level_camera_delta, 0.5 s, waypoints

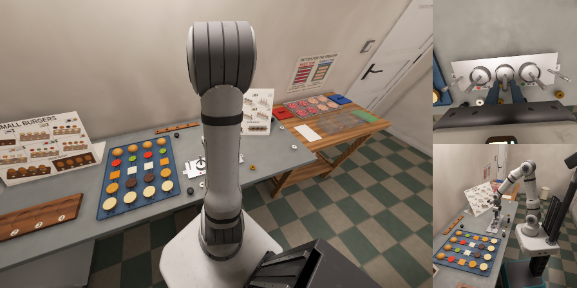R -11 590 483, 0 100 0, 94 0 34, 24. Base. Head -43 47. Camera 690, 0 73 68, 100 0 0

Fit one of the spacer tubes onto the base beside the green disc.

R515465486498500499500 B500500500
